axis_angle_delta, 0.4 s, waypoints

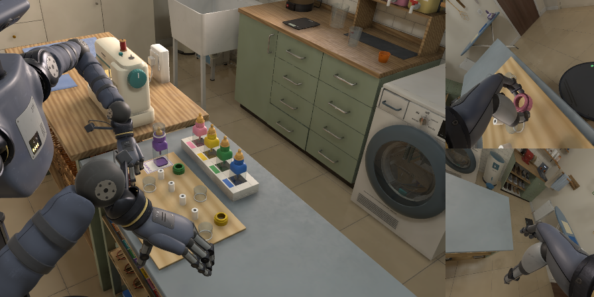R 474 -385 378, 0 0 -100, 100 0 0, 96, tips 15 -12 123, 21 106 124, 4 106 125, -13 107 122, -28 104 102. L 296 206 91, 0 0 -100, -34 94 0, 39, tips 16 -17 124, 24 -72 125, 7 -71 126, -9 -40 62, -21 -39 56. Base. Camera 507 -902 987, 7 82 -57, 100 -6 4

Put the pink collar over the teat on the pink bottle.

right position: 0.0 0.0 0.0
left position: 2.3 2.7 8.5; rotation: -0.01 0.62 -0.79 0.5; gripper: 2.4; thumb: 0.1 -1.2 -0.2; index: -0.1 0.6 -0.1; middle: 0.0 0.8 -0.2; ring: -0.1 0.0 -0.4; little: 0.0 0.0 -0.2
base: -0.1 0.0 0.0
